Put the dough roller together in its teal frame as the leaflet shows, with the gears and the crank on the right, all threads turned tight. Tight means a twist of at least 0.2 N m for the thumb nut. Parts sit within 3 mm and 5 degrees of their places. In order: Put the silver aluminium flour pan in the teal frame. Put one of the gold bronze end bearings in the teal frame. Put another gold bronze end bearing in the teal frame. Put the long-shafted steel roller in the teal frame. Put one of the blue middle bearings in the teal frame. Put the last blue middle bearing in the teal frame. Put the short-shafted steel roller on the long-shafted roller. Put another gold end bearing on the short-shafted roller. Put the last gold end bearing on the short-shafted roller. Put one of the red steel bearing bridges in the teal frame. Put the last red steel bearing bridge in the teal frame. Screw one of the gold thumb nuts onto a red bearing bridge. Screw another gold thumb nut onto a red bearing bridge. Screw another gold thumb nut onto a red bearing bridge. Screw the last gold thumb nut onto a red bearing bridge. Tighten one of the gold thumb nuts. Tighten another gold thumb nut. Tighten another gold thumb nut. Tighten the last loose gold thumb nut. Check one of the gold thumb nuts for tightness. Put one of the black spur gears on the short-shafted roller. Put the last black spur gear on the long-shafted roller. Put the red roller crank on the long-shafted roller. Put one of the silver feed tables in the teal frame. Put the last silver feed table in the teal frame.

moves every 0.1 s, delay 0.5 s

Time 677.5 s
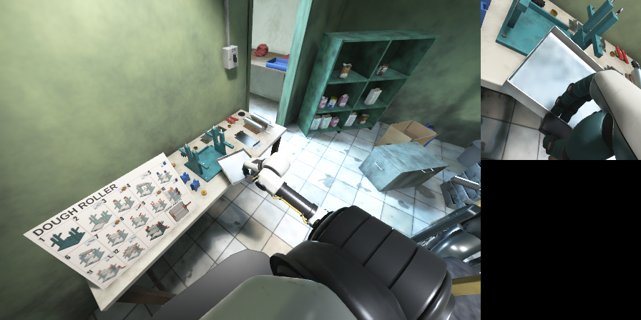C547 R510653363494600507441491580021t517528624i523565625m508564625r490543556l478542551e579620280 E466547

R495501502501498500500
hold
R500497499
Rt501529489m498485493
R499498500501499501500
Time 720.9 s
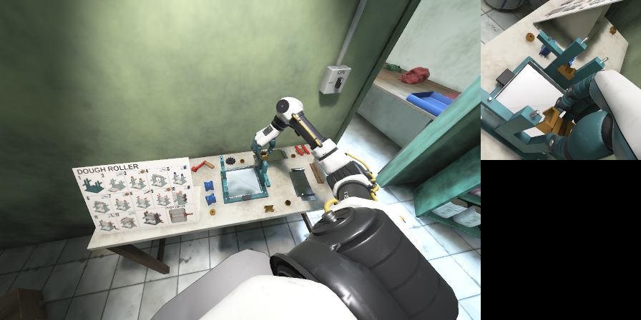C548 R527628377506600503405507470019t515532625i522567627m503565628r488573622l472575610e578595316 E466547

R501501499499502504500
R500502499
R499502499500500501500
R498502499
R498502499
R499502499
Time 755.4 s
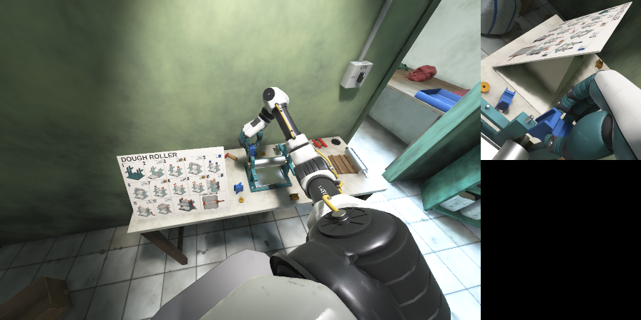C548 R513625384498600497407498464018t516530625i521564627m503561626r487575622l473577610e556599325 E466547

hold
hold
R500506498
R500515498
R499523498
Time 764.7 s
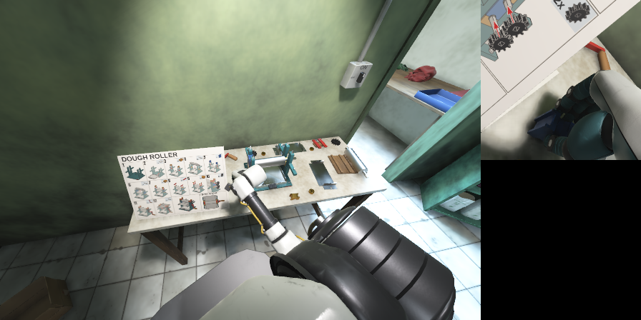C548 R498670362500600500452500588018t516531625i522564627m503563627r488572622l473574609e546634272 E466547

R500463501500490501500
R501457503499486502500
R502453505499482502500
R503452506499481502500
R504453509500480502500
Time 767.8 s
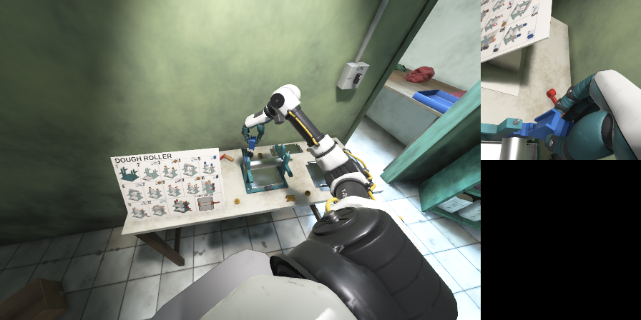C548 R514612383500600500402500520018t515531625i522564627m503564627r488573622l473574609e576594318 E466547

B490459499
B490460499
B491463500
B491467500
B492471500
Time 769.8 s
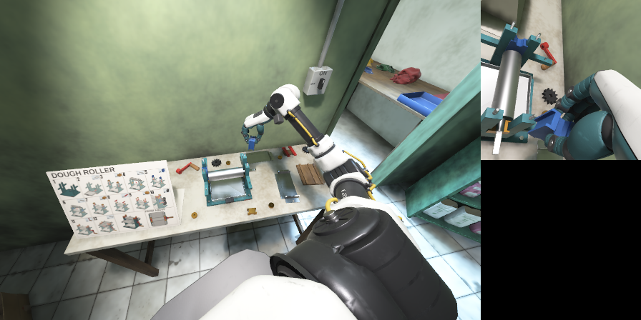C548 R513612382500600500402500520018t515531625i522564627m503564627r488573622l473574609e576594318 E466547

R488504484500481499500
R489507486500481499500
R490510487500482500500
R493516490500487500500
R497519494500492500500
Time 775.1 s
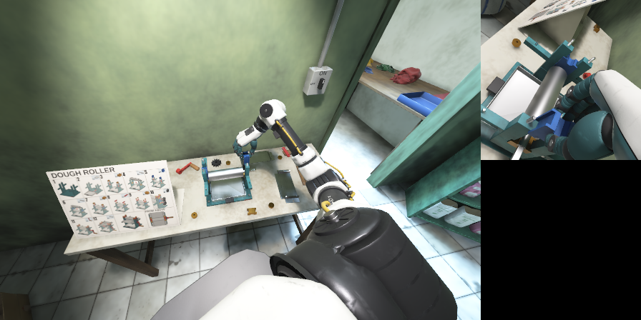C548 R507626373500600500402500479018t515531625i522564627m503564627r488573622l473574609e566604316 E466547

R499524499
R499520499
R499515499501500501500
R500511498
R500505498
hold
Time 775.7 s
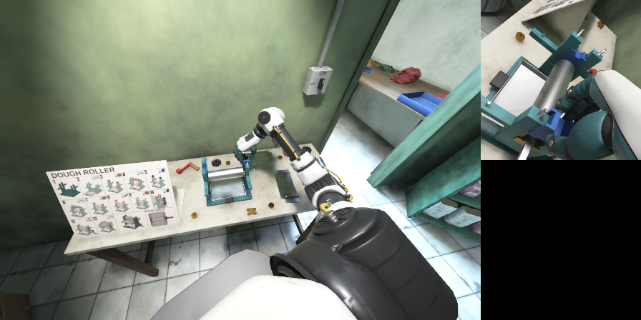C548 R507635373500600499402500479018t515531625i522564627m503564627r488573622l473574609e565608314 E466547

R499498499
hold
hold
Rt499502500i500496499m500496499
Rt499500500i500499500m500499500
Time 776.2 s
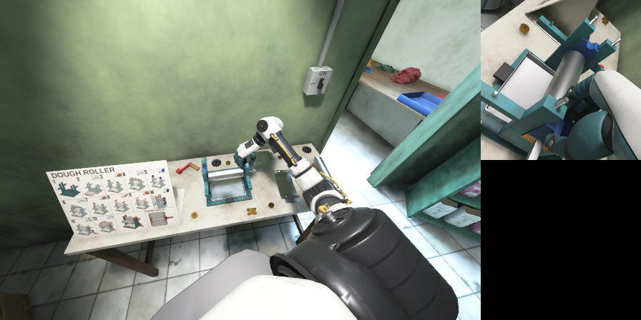C548 R507643373499600500402499479018t515531625i522564627m503564627r488573622l473574609e564610311 E466547

Rt500498500i500502500m500502500r500502500l500502500
Rt500497500i500505500m500505500r500505500l500505500
Rt500492499i500511499m500508499r500511500l500511500
Ri500507499m501507499r500506500l500506500
Rt500496499i499503499m501503499r500500499l499500500
Ri499498499m501500499r500493500l499494500
Rr500491500l499492500
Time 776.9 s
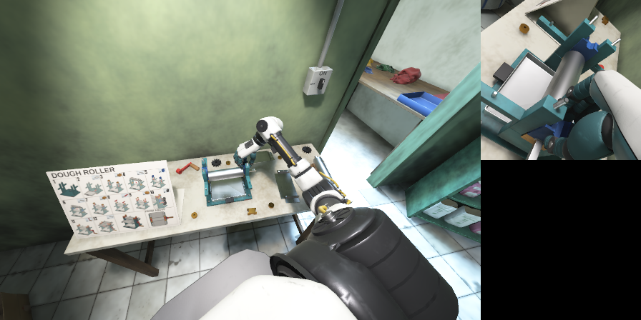C548 R507643373499600500402499479021t515529626i522565627m503565627r488573622l473575609e564610311 E466547

Rl500493500
R499496499
R499491499
R500481499
R500469499
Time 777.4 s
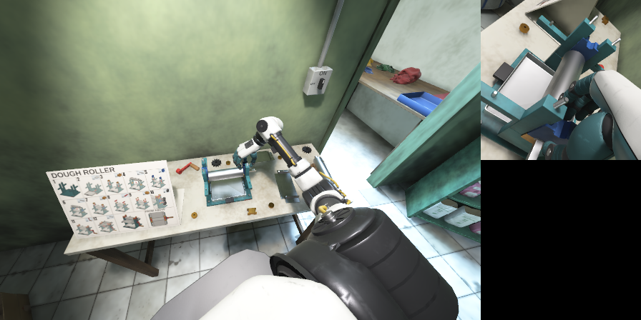C548 R507643373499600500402499479035t515522625i521573626m504572626r488578621l472580609e564610311 E466547

R500461499
R499459498
R499467499
R499483499
R499494499
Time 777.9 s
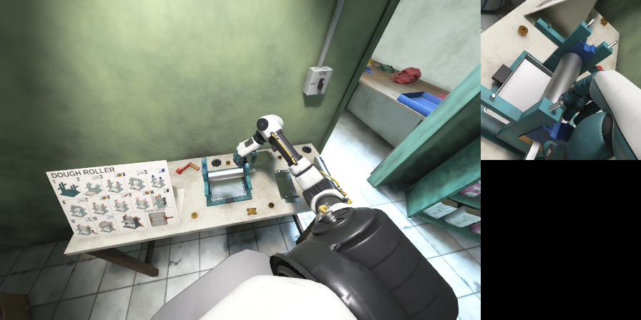C548 R507640373499600500402499479034t515522624i521571625m504571626r488571622l472573609e564609312 E466547

hold
hold
R508494500497507497500t500494500i500506500m500506500r500507500l500507500
R516491501494513494500t500486500i500514500m500514500r500513500l501512500
R521493502492516493500r500513500
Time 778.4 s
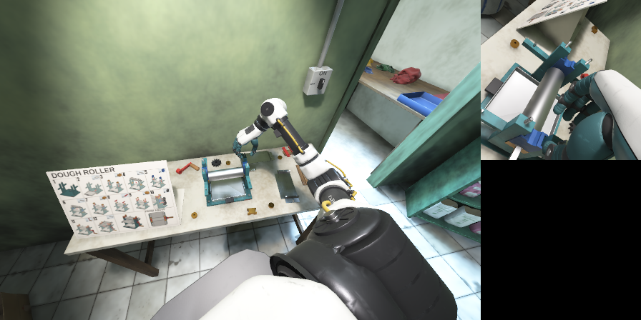C548 R507624373499600500402499479034t515522624i521571625m504571626r488571622l472573609e567603317 E466547

R522498502492517493500
R522501502492517493500l500502500
R521502503492517493500l499502500
R520503502493516493500
R520503502493517493500l499502500
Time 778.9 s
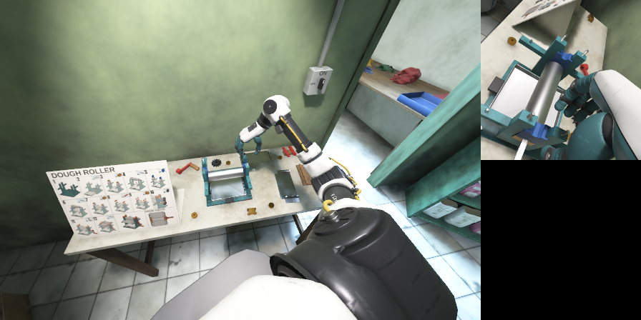C548 R511622374504600494401503490051t515514625i521580625m504580626r488580622l473582609e569601317 E466547

R520503502494517493500l500501500
R519504502494517493500
R519504502494517493500
R518504502494517494500
R518504502495517494500
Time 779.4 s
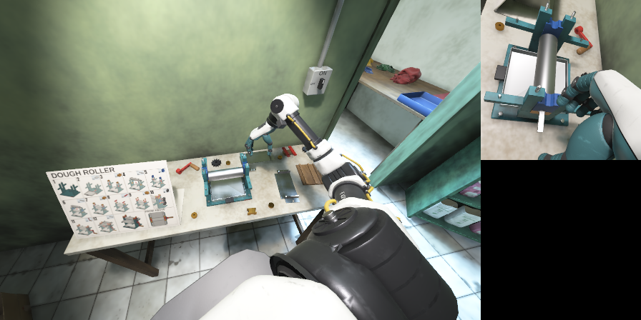C548 R523624375512597478403516519062t515508624i521585625m504585626r488585622l472587609e576597316 E466547

R518504502495517493500
R518503502495518493500
R518504501496518493500
R518504501496518493500
R517504501496517494500
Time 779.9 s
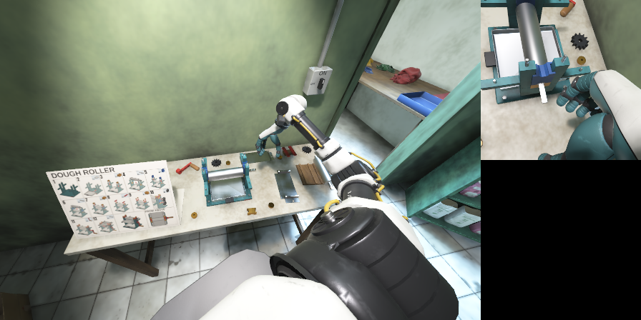C548 R533626376514592463416530544062t515508624i521585625m504585626r488585622l473588609e581593315 E466547

R517504501496517494500
R517504502497518493500
R518504501497518493500
R517504501498518493500
R518504501498518493500
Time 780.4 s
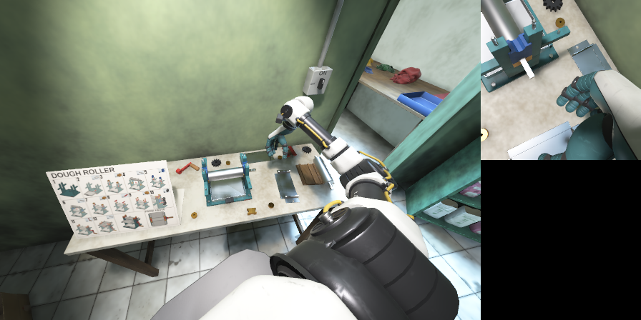C548 R542629377511587451438544565062t515508624i521585625m504585626r488585622l473588609e585590314 E466547

R517504501499518493500
R518504501499518493500
R516504500499517494500
R510502500499511496500
R503500499
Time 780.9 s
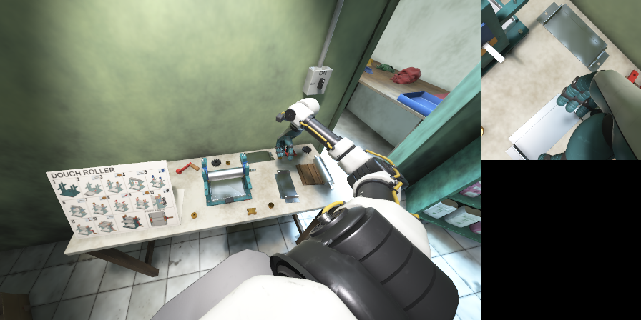C548 R551632378504583445467553578062t515508624i521585625m504585626r488585622l473588609e589587312 E466547

hold
hold
hold
hold
R507500499500507497500
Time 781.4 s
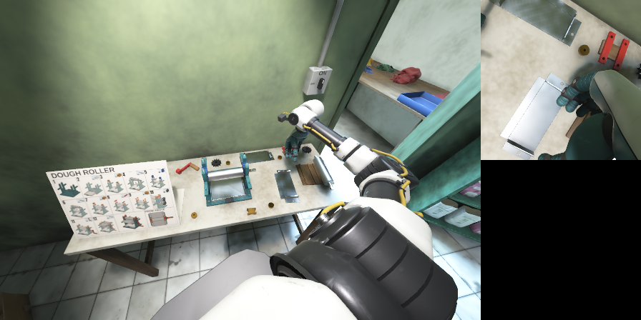C548 R558634379496582443494557582062t515508624i521585625m504585626r488585622l473588609e591584311 E466547

R514503500500515494500
R518504500501518493500
R518504501501518493500
R518504500501518493500
R518504500501518493500
R518504500502518493500
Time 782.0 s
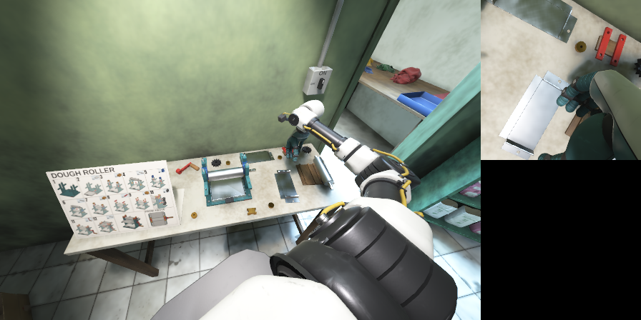C548 R560635379495582443500557582062t515508624i521585625m504585626r488585622l473588609e592584310 E466547

R518505499503518493500
R518504499503518493500
R519504500504518493500
R519505500504518492500
R519505499504517492500
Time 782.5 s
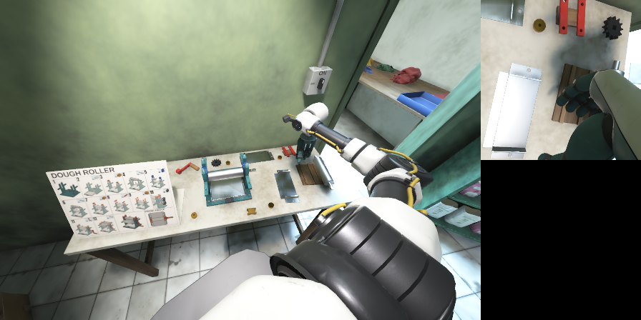C548 R570638380487584447534554577062t515508624i521585625m504585626r488585622l473588609e595581309 E466547

R518505498504517493500
R519504499505517492500
R520505499506517492500
R520506499506516492500
R520506499506516492500
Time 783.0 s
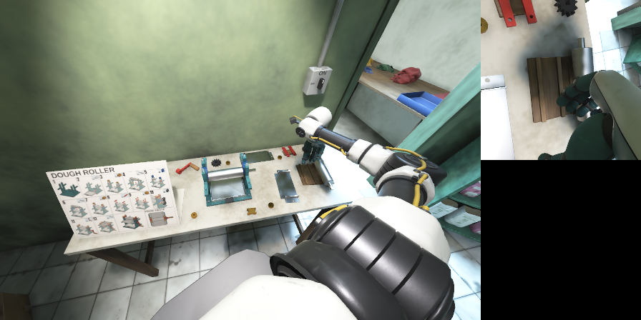C548 R579642381483589458563543564062t515508624i521585625m504585626r488585622l473588609e598577307 E466547

R520507499507517492500
R521507499508516492500
R522508499508516492500
R522508499509515492500
R523510499509515492500
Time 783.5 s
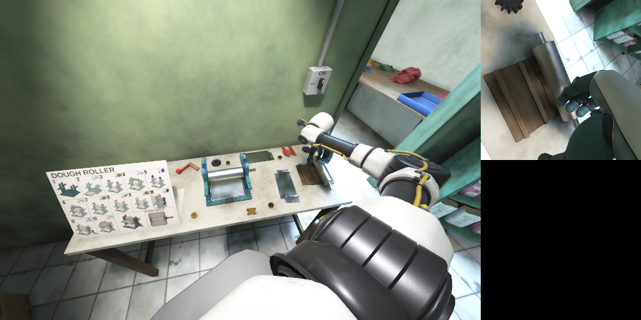C548 R590645382484595472585528546062t515508624i521585625m504585626r488585622l473588609e599577306 E466547

R523512499509515491500
R521514499508515492500
R513509499506509495500
hold
hold
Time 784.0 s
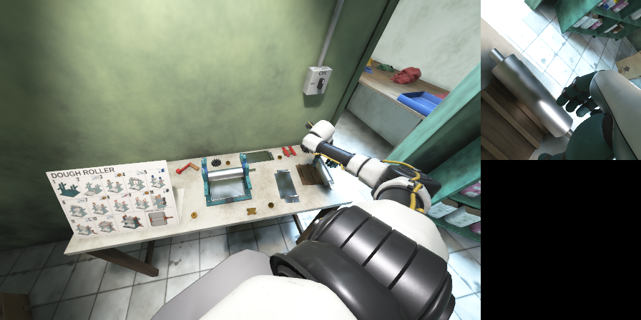C548 R602650383492599490597510522062t515508624i521585625m504585626r488585622l473588609e598584303 E466547

R499498499500500499500
R499498499
hold
hold
hold
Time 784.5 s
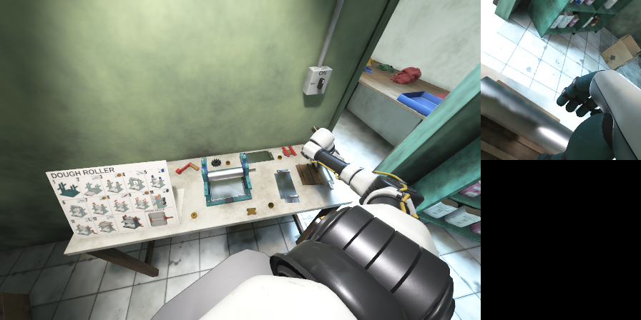C548 R609656384500600500600500506062t515508624i521585625m504585626r488585622l473588609e594592301 E466547

R505508509501501500500
R509518517502502500500
R506525515500501500500
R502523509499499500500
R500522502
R499519499
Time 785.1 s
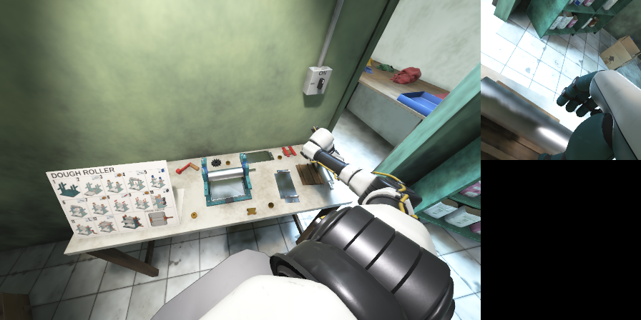C548 R610656384500600500600499506062t515508624i521585625m504585626r488585622l473588609e594593301 E466547

R499512498500500499500
hold
hold
hold
Rt500512500i500488500m500488500r500488500l500488500
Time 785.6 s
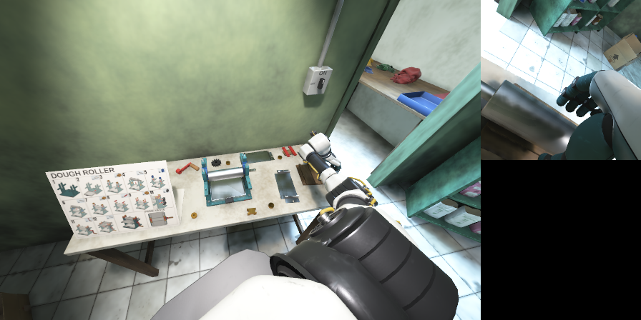C548 R613668390499600500600501505062t515508624i521585625m504585626r488585622l473588609e578604307 E466547

hold
Rt500511500i500488500m500488500r500488500l500489500
Rt500506500i500501500m500500499r500498500
R498498498t501510498i500495499m500497498r500498500l500497500
Rt502523495i500489498m500494498r500497499
Rt503532490i500482496m500489497r500495499
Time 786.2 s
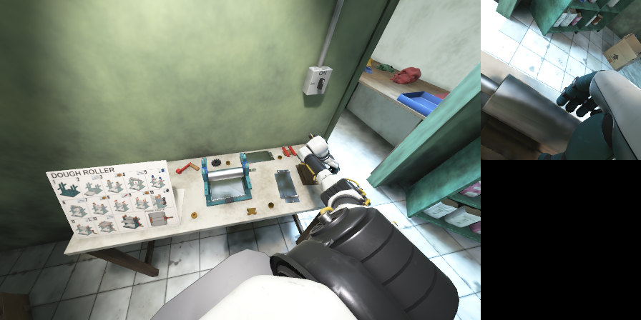C548 R613671390500600500600500506058t515510625i521583625m504583626r488583622l473585609e575606309 E466547

Rt502530491
Rt502532490i499480495m500487497l500497500
Rt502531491i499480496
hold
hold
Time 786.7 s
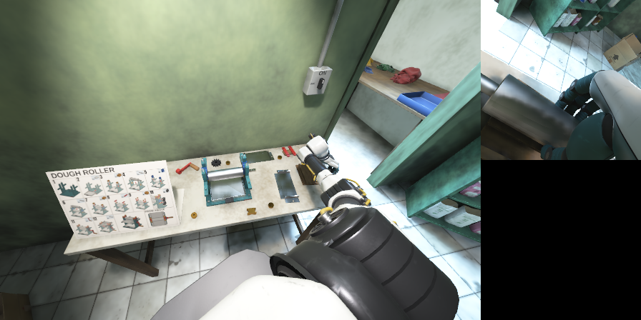C548 R613671390500600500600500506042t515519624i521576625m504576625r487576622l473573609e575606308 E466547

hold
R499487499
R499477499
R499467500
R496462499501498500500
R487462498501495500500
R476464498501491500500
R463465498501488501500
R454465497500485501500
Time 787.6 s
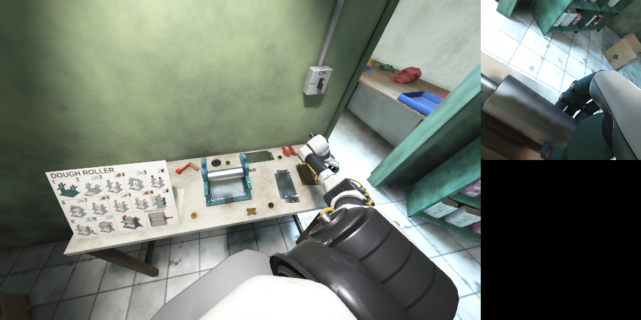C548 R612668389500600499600500506041t516518624i521575626m504575626r487575622l473570609e577605307 E466547

R449467496500483502500t500533490i500481495m501489497r501495499
R446469496501482502500
R446470495501481501500
R447472495501480501500
R447473495501480501500
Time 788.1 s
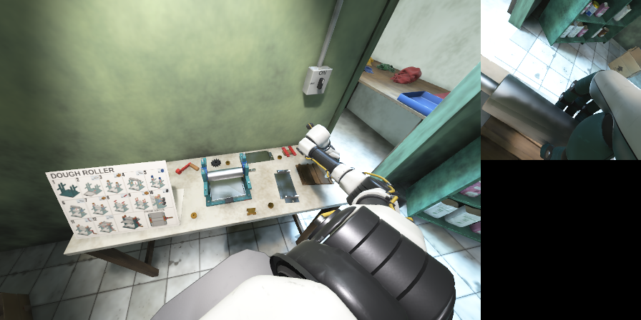C548 R603652389500600501599500517041t516518625i521575626m504575626r487574622l473570609e590596303 E466547

R447474495501480501500
R448476494501480501500
R449477494501480501500
R450478494501480501500
R450479493501480500500
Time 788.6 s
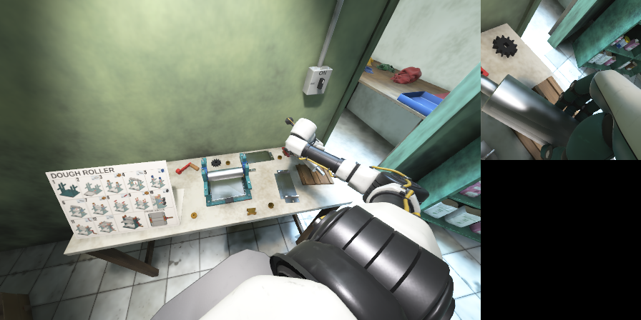C548 R577639387498600502588501547041t516518625i521575626m504575626r488574622l473570609e595589302 E466547

R450479492501480500500
R450480492501480500500
R450480491501480500500
R450482490501480500500
R449482489501480499500
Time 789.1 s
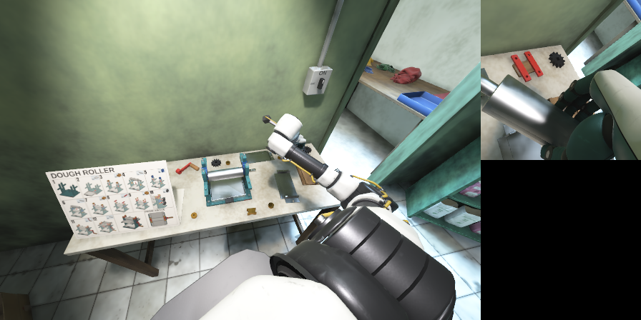C548 R551629384496600502566501575041t515518625i521575626m504575626r488574622l473570609e584603302 E466547

R449483489500480499500
R447483488500480499500
R446485487500480499500
R444489485500481499500
R444494484500481499500
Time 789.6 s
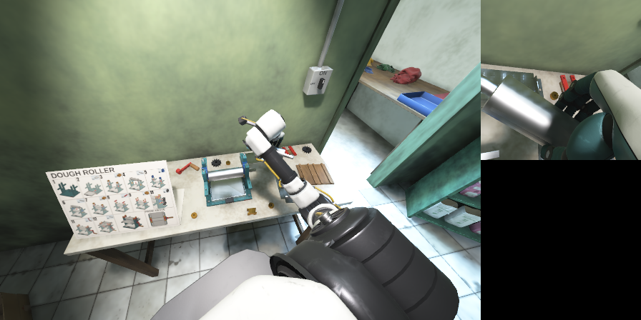C548 R526621380496600502536500593041t515518625i521574626m504575626r488574622l473570609e558619302 E466547

R452505485500484500500
R465515488499487500500
R481522492499491500500
R493522496
R500513498
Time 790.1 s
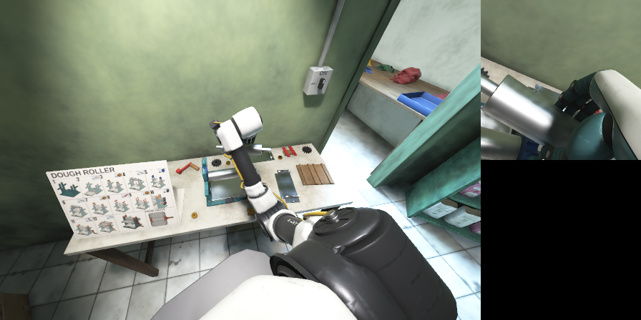C548 R500615374498600501501499600041t515518625i521574626m504575626r488574622l473570609e523624299 E466547

R500503498
R499496498501500500500
hold
hold
R500501499
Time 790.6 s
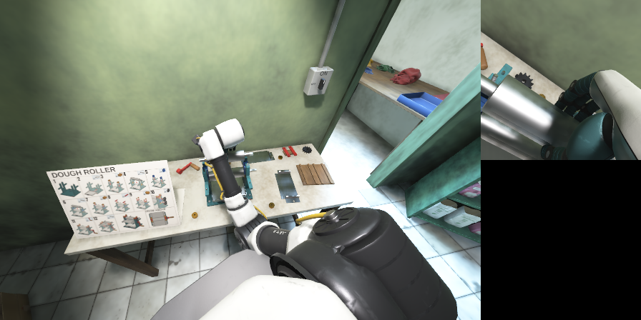C548 R484624370499600499481500598041t515518625i521574626m504575626r488574622l473570609e512626289 E466547

R500507499500500499500
R500511499
R499511499
R499512498
R500512498
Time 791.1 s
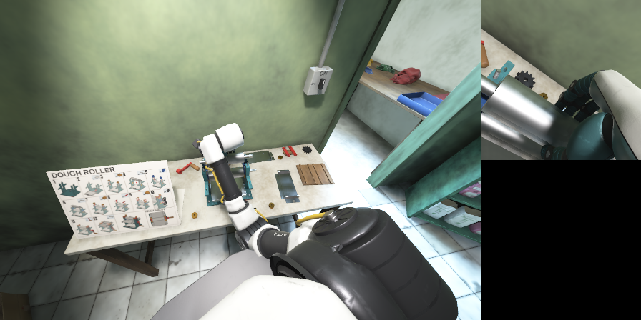C548 R484626369499600500481500598041t515518625i521574626m504575626r488574622l473570609e512627288 E466547

R500509498
R500508498
R499504499
R499502499
R500499499
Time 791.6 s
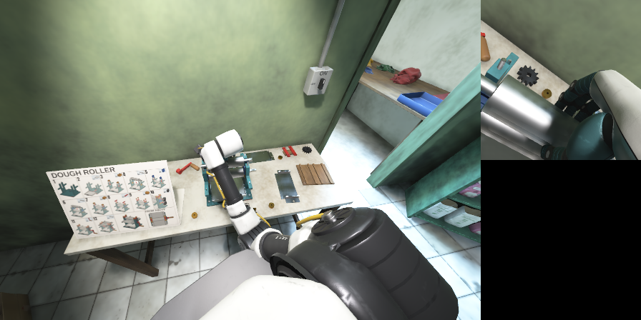C548 R484634370500600499481501598041t515518625i521574626m504575626r488574622l473570609e514629284 E466547

R500499498
hold
hold
R500496499500500500500
hold
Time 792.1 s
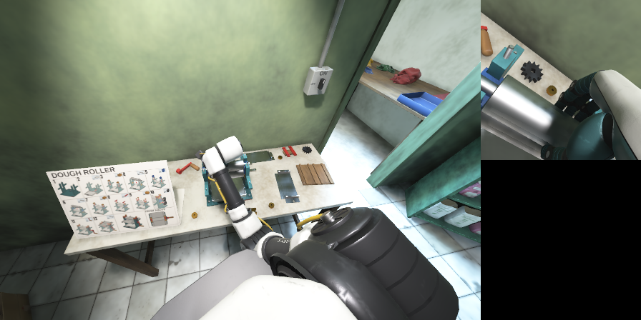C548 R484639370500600500481500598041t515518625i521574625m504575626r488574622l473570609e516630282 E466547

hold
hold
R500495498
hold
hold
hold
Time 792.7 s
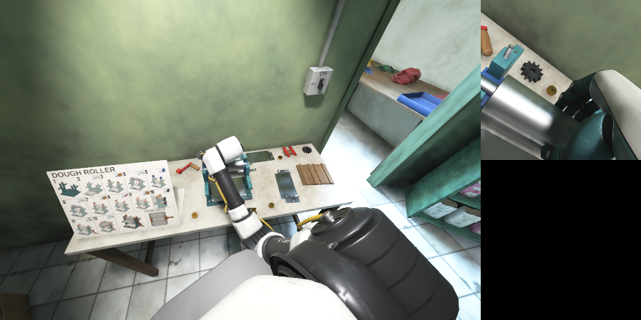C548 R484639370500600500481500598041t515518625i521574625m504575626r488574622l473570609e516630283 E466547

R499498499t500524494i499487497m500493498r500497500
Rt500507499i500496499m500498499r500499500
Rt500499500i500501500m500501500r500501500l500501500
Rt500497500i500504500m500503500r500504500l500504500
Rt500495500i500505500m500505500r500506500l500507500
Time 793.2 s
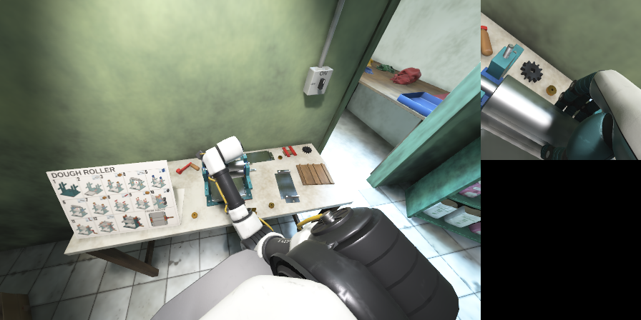C548 R484639370500600500481500598041t515518625i521574625m504575626r488574622l473570609e516630282 E466547

R500499498t500490499i500512500m500511500r500510500l500513500
Rt500493500i500507500m500507500r500507500
Rt500497500
R500498499t500501500i500499500l500504500
R500493499
